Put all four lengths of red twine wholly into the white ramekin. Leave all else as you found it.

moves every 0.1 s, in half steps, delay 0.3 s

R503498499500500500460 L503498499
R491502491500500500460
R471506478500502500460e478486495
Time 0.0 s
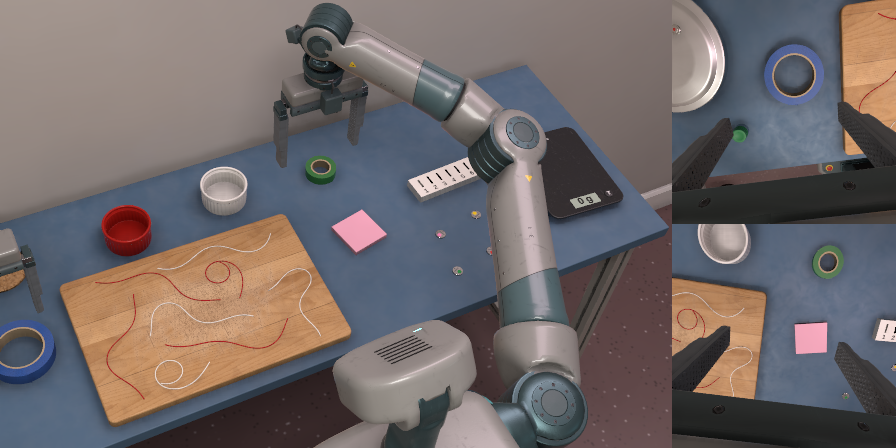C550 R517813553500600500590500544128e591773522 L393824466500600500590500544128e383792389

R443512462500504500460e461466489
R420514450500508500460e445466485
R407518441500510500470e426482486
R400522437500510500500
R398522436501508503500
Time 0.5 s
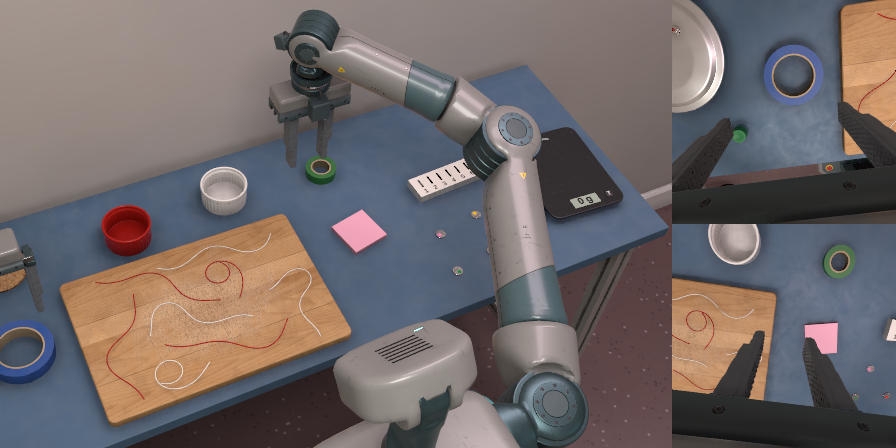C550 R510814549500600500591500542034e588771521 L393824466500600500590500544128e383792389

R398524436501508503500
R401524435501508503500
R401524435499508502500
R402528438499510502500
R402532438500510500500
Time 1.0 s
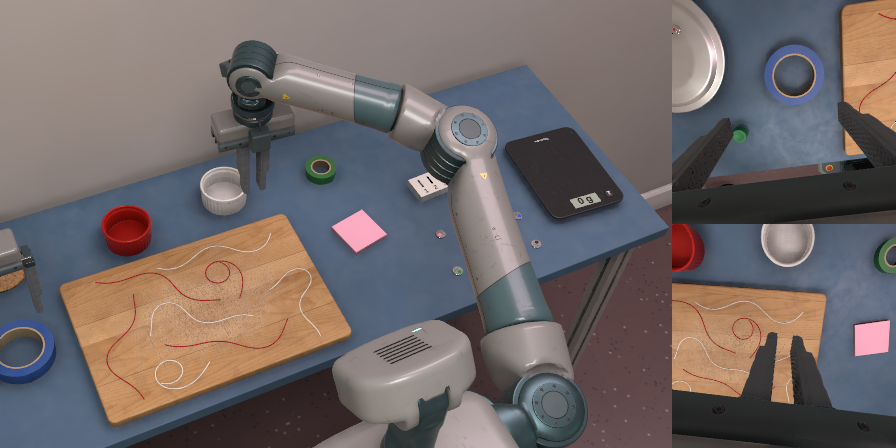C550 R487819535500600500593499536018e571769518 L393824466500600500590500544128e383792389

R403538439502508501500
R405544440502508501500
R409552441501508503500
R410556444501508503500
R413562446499508502500
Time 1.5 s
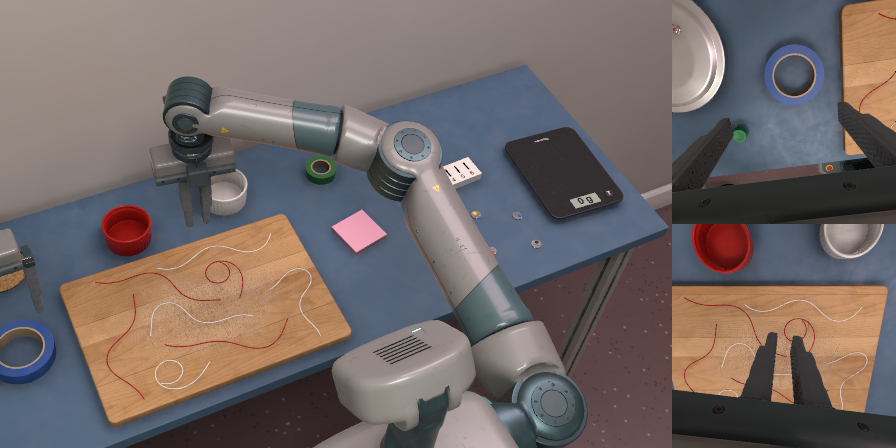C550 R464827521501600500596499529018e549772511 L393824466500600500590500544128e383792389

R418566449500506500500
R431560455502506501500
R449550464
R469532477501504503500
hold
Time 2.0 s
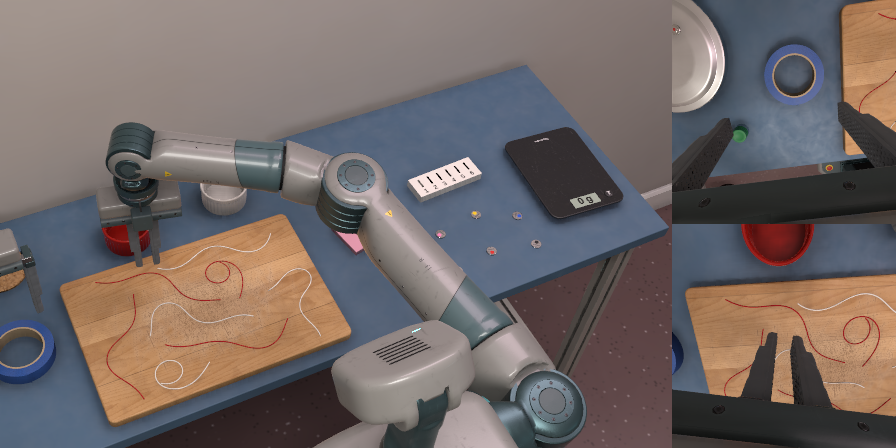C550 R444841509501600499597499523018e530780500 L393824466500600500590500544128e383792389

hold
hold
hold
hold
hold
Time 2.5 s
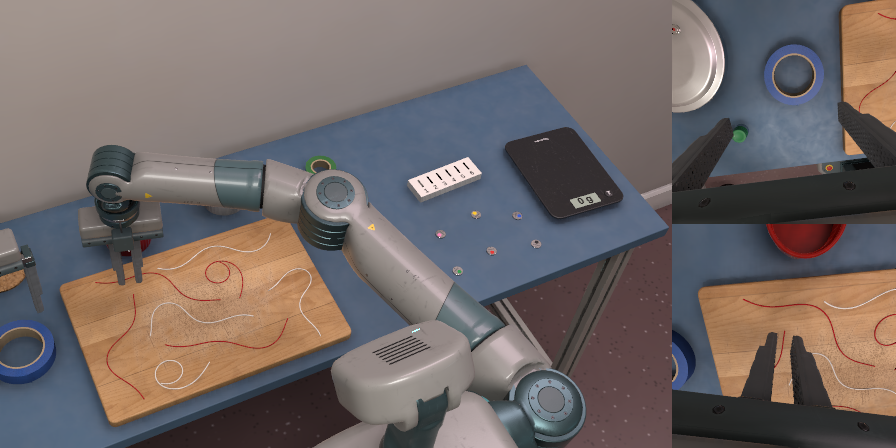C550 R438847505500600500598500521018e523784495 L393824466500600500590500544128e383792389

hold
R505496498
R506494497
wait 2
R503498499
hold
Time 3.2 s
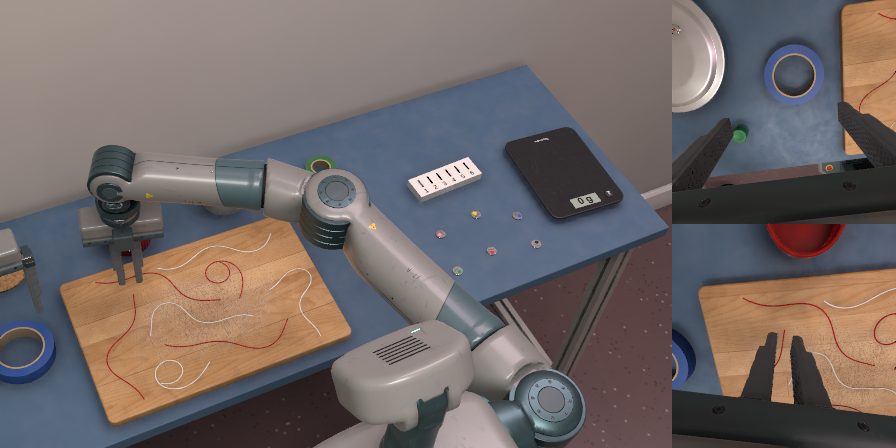C550 R438847505500600500598500521018e523784496 L393824466500600500590500544128e383792389

R504502497
R506514488
R509528478
R512538472
R512536472500502500500
R510524480
hold
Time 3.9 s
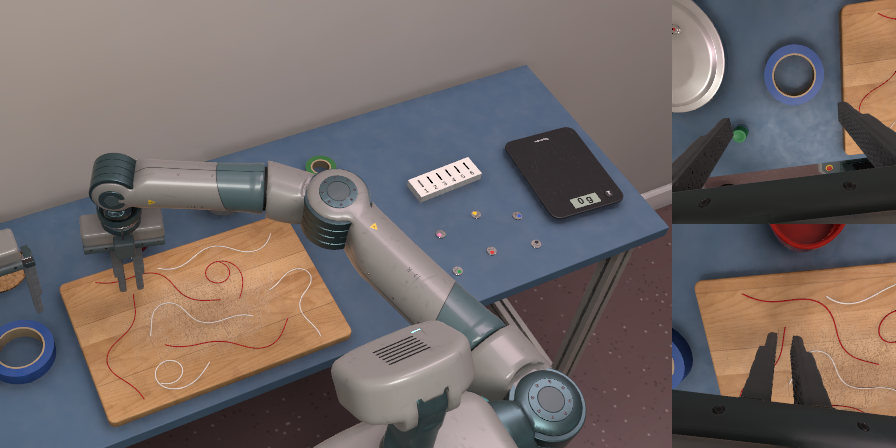C550 R439850503500600500598500521018e524785496 L393824466500600500590500544128e383792389

hold
R503498499
hold
hold
R503502499
R503508499
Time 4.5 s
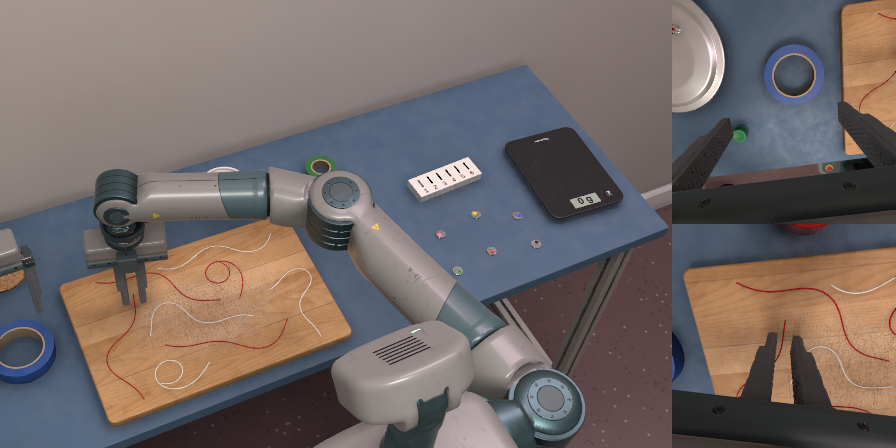C550 R440854500500600500598500520018e525787498 L393824466500600500590500544128e383792389

R503512499
R504512497
R504512497
R503512499
R503512499
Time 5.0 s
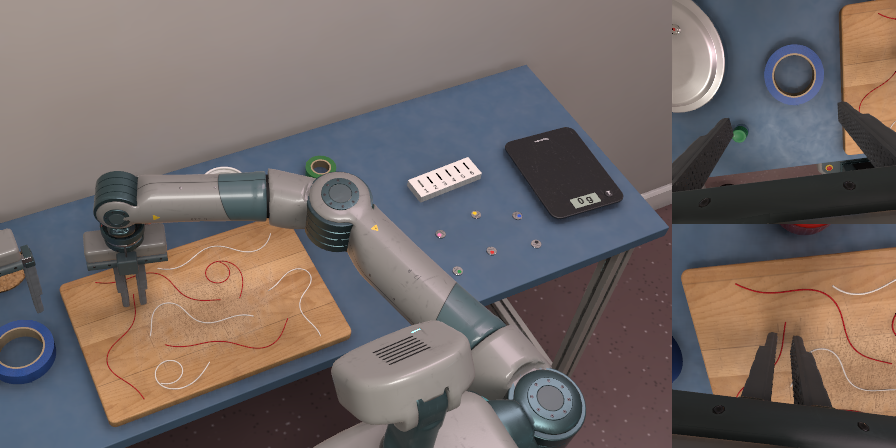C550 R440856500500600500598500520018e525788498 L393824466500600500590500544128e383792389

R503510499
R503510499
R503510499
R503498499
hold
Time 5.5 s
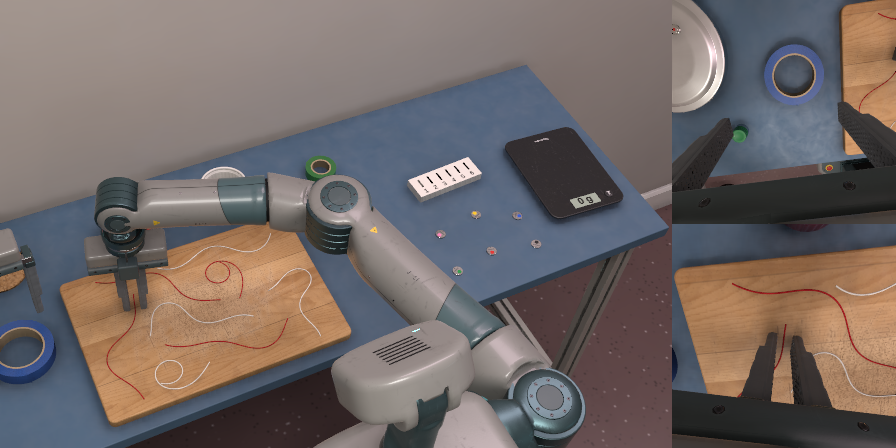C550 R440859500500600500598500520018e525790498 L393824466500600500590500544128e383792389

hold
hold
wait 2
R503498499500500500497
hold
R503498499500500500497
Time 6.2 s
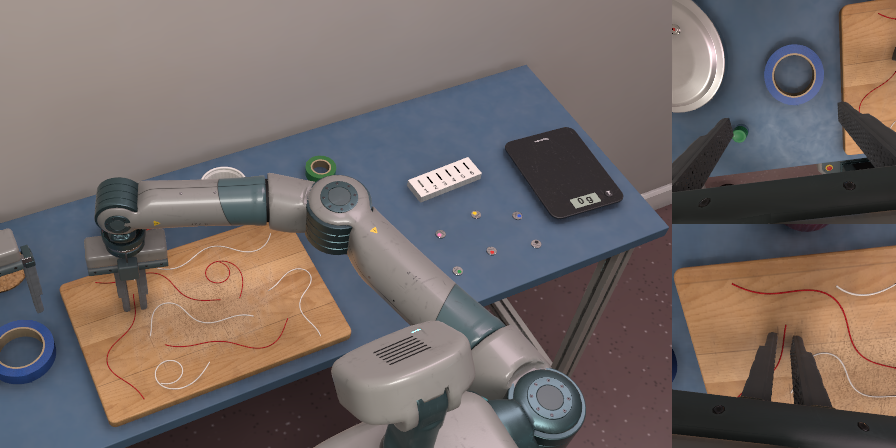C550 R440859500500600500598500520018e525790498 L393824466500600500590500544128e383792389

hold
R504498497502500501497
hold
R504498497499500502497
hold
